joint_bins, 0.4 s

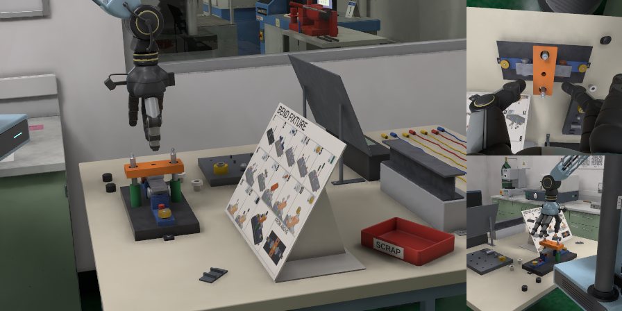R joints 46 25 57 122 -29 48 -83, 578 8 198, 0 0 -100, -36 93 0, 70, tips 0 -49 176, 30 124 157, 0 45 178, -30 124 158. Torso joints 474. Base. Camera 1009 -1709 642, -13 95 -27, 99 12 -4

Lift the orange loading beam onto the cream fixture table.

117 137 116 133 115 116 138 118 128 128 128 128 128 128 128 128 128 128 128 128 128 128 128 128
